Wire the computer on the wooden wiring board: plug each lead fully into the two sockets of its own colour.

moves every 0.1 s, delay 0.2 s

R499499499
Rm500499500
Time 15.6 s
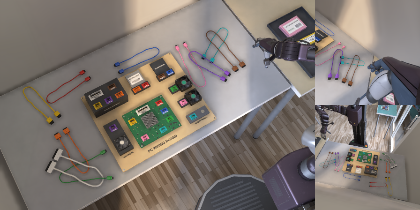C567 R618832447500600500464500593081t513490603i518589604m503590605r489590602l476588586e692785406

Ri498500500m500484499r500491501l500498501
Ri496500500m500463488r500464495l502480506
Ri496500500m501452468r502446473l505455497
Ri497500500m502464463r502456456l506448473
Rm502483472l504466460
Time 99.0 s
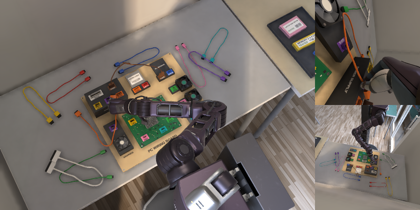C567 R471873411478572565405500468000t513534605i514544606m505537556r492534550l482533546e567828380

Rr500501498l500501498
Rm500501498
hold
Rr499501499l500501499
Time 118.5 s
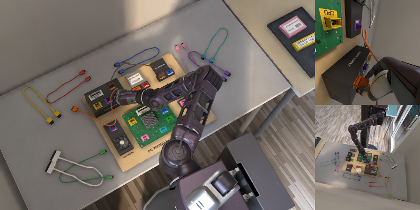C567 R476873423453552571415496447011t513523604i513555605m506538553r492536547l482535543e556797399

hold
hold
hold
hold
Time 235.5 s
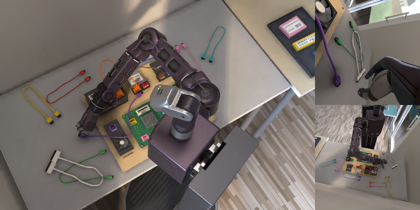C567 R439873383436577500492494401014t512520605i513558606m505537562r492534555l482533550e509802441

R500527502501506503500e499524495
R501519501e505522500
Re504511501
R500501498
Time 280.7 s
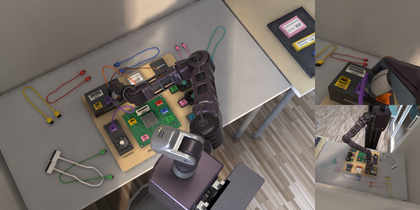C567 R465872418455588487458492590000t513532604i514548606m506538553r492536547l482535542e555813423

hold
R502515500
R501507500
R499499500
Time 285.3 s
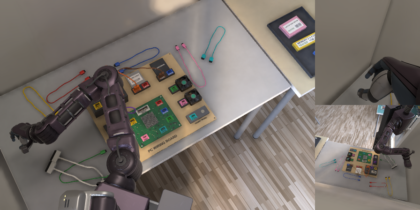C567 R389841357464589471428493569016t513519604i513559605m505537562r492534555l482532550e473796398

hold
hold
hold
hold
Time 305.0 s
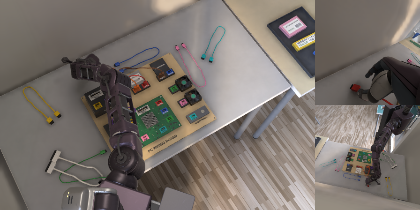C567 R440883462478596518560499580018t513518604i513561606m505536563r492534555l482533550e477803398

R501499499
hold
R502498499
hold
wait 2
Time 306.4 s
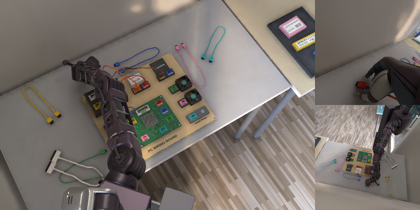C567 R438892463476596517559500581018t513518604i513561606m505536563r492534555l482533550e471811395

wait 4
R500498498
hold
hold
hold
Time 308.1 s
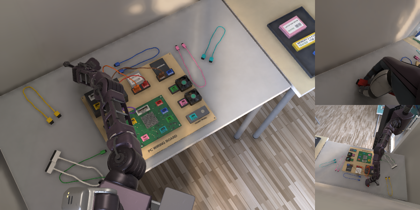C567 R438893463476595518559500580006t512525605i513551607m505536562r492534555l482533550e471812394

Rt502517494i503484493m500500497l501500498
R500498499t502518493i503483492r500500497
R499495499t502520493i503482493m500500497l501501498
R499490499t502519494m500500497r500500498l501500498
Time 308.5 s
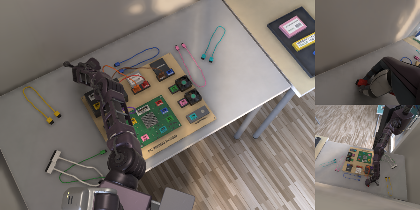C567 R438893463476595518559500581004t513526605i514550606m505537560r492534554l482533549e471812394

R499486499r500500498
R500487500m500500497r500500498l500500498
R500493499
R501497499m500500497r500500498l500500498
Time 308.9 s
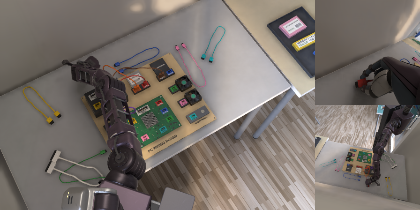C567 R438889463476595518559500581000t508530604i523547606m505537557r492534551l483533546e473808396

hold
Rt507515495i493484493m500501498r500501498l500500498
hold
Rt507512496i494486494m500501499l500501499
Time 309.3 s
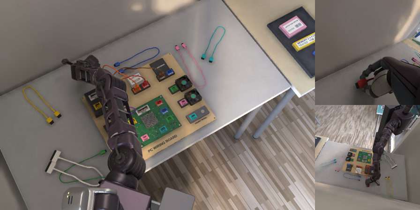C567 R438889464476595518559500581000t507531603i522548606m505537554r492534549l482533544e473808396

Rt508510497i498486495r500501499
Rt506509497i499487495
Rt504509498i500488496l500501499
Rt501509497i501489496r499501499l500501500
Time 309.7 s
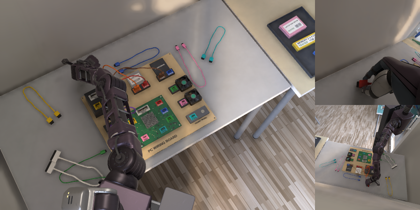C567 R438889464476595518559500581004t509527604i514550606m505538553r492535548l482534543e473808396

Rt501509498m500500501r499501500
Ri502490497
Ri501491497m500500502r500500501l500499501
Rt503509498
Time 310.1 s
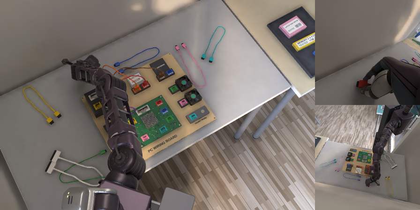C567 R438889464476595518559500581005t507526605i514549606m505538553r491536548l482535543e473808396

Ri500492497r500499501
Rt503508498m500499501l501500501
R500491498t502509498i501491497
R501477498
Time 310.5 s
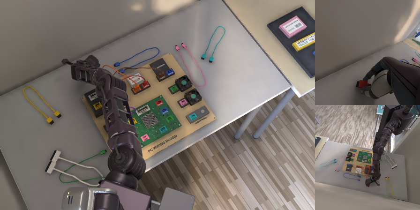C567 R438889464476595518559500581005t508526605i513549606m505538555r491535549l482534544e473808396

R501460499500498500500t502510498e521472509
R502447498501496500500e527465510
R503440497502493499500e536468507
R505438496504489498500m500500499
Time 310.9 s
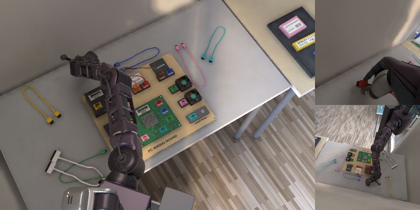C567 R438877464476595518558500582004t507526605i514549606m505537556r491535549l482534545e478802398

R509440494506485496500
R514443492507480494500
R519453489508476492500
R523466486510475491500
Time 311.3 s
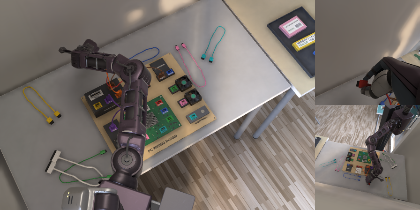C567 R441852462477595520543492590004t507526605i514549606m505537555r491535549l482534545e495791400

R527480483511474490500
R529489482510474488500
R531495481510475487500
R532498480510476486500e544506475
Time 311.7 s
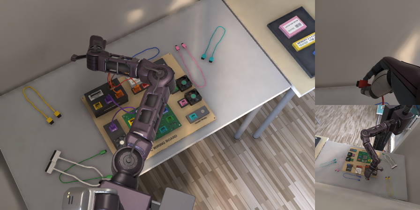C567 R451840456481595525506475597004t507526605i514549606m505537555r491535549l482534545e517791395

R533500479510476486500e541503473
R535501478510476486500
R537500478510476486500
R538500478510476486500
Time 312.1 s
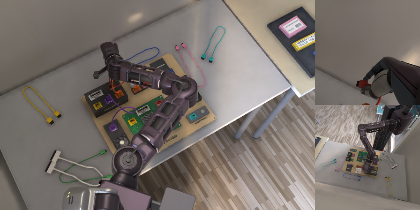C567 R465839449490593534467464587004t507526605i514549606m505537555r491535549l482534545e535793385

R538500477510476486500
R538500477510476486500t506510497
R539500476511476487500
R540501476511475488500
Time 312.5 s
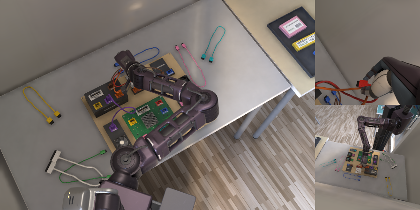C567 R484839439495588547429464560004t508526605i514549606m505537555r491535549l482534545e553784367

R540501477511475490500
R539502478511475491500
R536505478510475493500e507490479
R531508482509478496500e501487492
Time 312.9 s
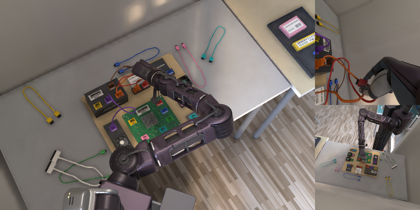C567 R499839431490581558410468529005t512526605i514550606m505537555r491535549l482534545e560779355

R526509487510481498500e499491499
R524522488510481499500e499508506
R524538487511479501500e501530507
R519551489510481502500e500547512
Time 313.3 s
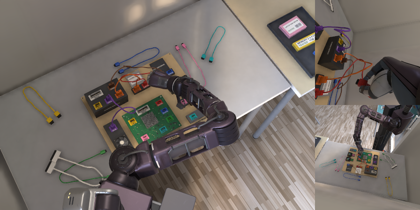C567 R511842424475573564404472495005t512526605i514550606m505537555r491535549l482534545e562775348

R512557493508485502500
R505558496506490501500
R501554497503495501500
R499544498501498500500
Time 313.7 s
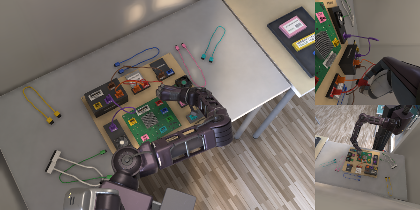C567 R519867420456562565410472466005t512526605i514550606m505537555r491535549l482534545e560798354

R499534499e488534505
R499521499e492523500
R499508499
hold
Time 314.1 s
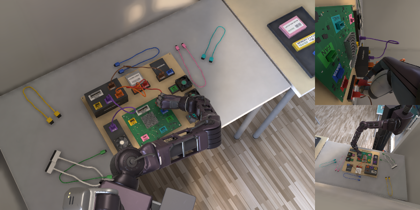C567 R519882420454561565411471464005t512526605i514550606m505537555r491535549l482534545e556812355

hold
hold
hold
hold
R498500500
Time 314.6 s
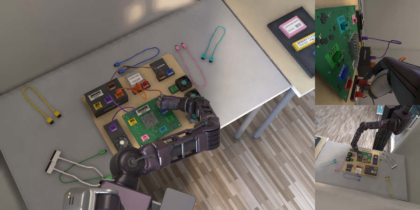C567 R519882420455561565411472465005t512526605i514550606m505537555r491535549l482534545e556813355

hold
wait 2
R499499499502498497500
R499499499504496494500
R499500500506495491500
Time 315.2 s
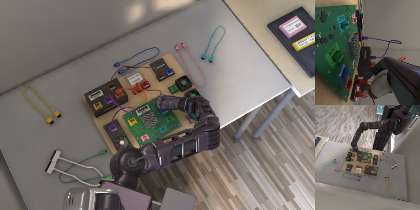C567 R519882420455561565411472465005t512526605i514550606m505537555r491535549l482534545e556813355

R499502500507494489500
R499503499506494491500
R498502499504496493500
R499501499
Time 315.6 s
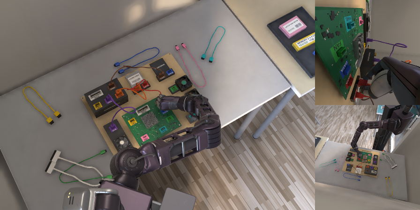C567 R519883420457561567411485457005t512526605i514550606m505537555r491535549l482534545e556810356

hold
hold
R499501500500500499500
R499502500499500498500
R498505500
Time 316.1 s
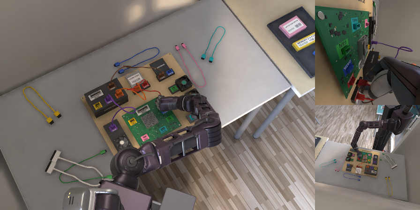C567 R519883420459561567412492453005t512526605i514550606m505537555r491535549l482534545e556809357

R498507499
R498506499
hold
hold
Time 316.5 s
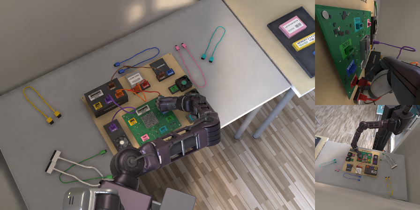C567 R519886420460563567412493453005t512526605i514550606m505537555r491535549l482534545e555810358

hold
R499502500t504516495i502484494m500500501
R499504501t505525491i504476489
R498506501t506529488i506472486m500501499r500501499l500500499
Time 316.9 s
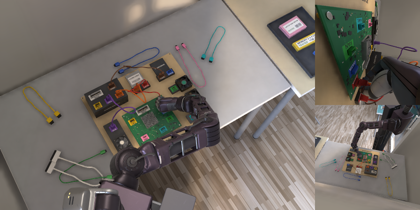C567 R519886420460563567412493453005t511526605i514550606m505537555r491535549l482534545e555811358

R498507502
Rr500501498
Rt510528488m500500499l500501499
hold
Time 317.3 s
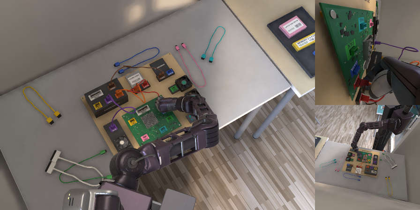C567 R518887420459562567412493453003t508528604i513549606m505538554r491536548l482534544e554813358

hold
R499501500t506514496i503485495e501503497
R498498500500500500500t499500500i500499500l500499500
R498498500t500498500i500502500
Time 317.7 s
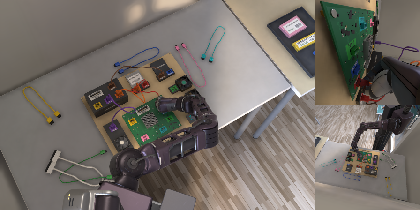C567 R519887420459562567412493453003t508528604i513549606m505538554r491536547l481535543e555813357

R499498500t500496500i499504500
R499494500500499497500t501492500i499509499m500500502r500500501l500500501
R499490500499497495500t503493500i499508499m500498503r500497503l501500503
R499488500499496494500t503497500i499504499m500499506r500498505l501499502
